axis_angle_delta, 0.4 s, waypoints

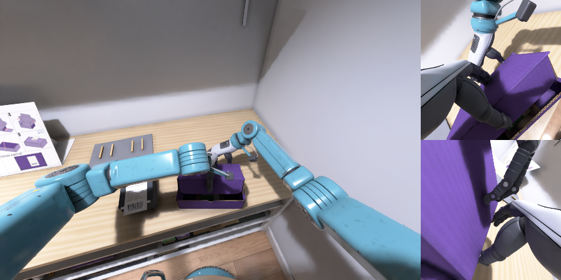R 526 -32 867, 1 8 -100, 5 100 8, 74, tips 13 2 124, 20 92 125, 4 92 125. L 427 -6 931, -12 -7 -99, -98 15 10, 87, tips 16 6 123, 21 -96 125, 4 -96 125. Base. Head 0 46. Camera 127 0 1429, 70 0 -72, 0 -100 0

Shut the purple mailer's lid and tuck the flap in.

right position: -0.2 0.1 -0.1; rotation: 0.10 0.46 0.88 0.4; gripper: 7.4; thumb: 0.3 0.0 0.0; index: 0.3 0.0 0.0; middle: 0.0 0.0 0.0
left position: 0.5 0.1 -0.4; rotation: 0.41 -0.44 0.80 0.3; gripper: 7.1; thumb: -0.2 -1.2 0.2; index: 0.0 0.1 0.1; middle: 0.0 0.0 0.0
base: 0.0 0.0 0.0
